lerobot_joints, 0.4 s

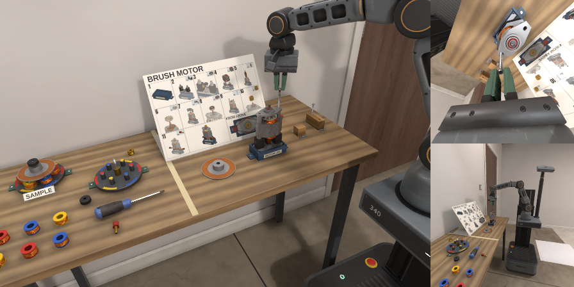R joints 64 19 87 -1 75 64, 259 -422 238, -2 0 -100, 78 -62 -1, 9. Torso joints 433. Base. Camera 777 345 634, -29 -78 -56, -92 39 -6
{"j1.pos": 64.4, "j2.pos": 18.7, "j3.pos": 87.0, "j4.pos": -0.9, "j5.pos": 74.9, "j6.pos": 64.4, "grip.pos": 10, "t1.pos": 433.2, "forward.pos": 0.0, "left.pos": 0.0, "turn_left.pos": 0.0}

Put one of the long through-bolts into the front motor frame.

{"j1.pos": 64.3, "j2.pos": 20.5, "j3.pos": 92.2, "j4.pos": -0.9, "j5.pos": 67.9, "j6.pos": 64.7, "grip.pos": 0, "t1.pos": 433.2, "forward.pos": -0.1, "left.pos": 0.0, "turn_left.pos": 0.0}
